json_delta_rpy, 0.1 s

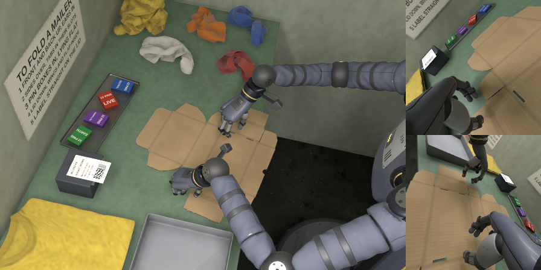R 561 -75 53, -4 -4 -100, 57 82 -6, 36, tips 15 21 124, 24 72 125, 6 72 125, -10 40 67, -21 39 60. L 613 192 29, -11 1 -99, -99 11 11, 36, tips 15 -21 124, 24 -72 126, 6 -72 125, -10 -40 67, -21 -39 59. Base. Camera 397 848 1246, 17 -58 -80, -92 -38 7

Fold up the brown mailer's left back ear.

{"right": {"position": {"x": -3.0, "y": 8.8, "z": -2.9}, "rotation": {"roll": 0.2, "pitch": 0.0, "yaw": 3.8}, "grip": 0.38}, "left": {"grip": 0.38}}
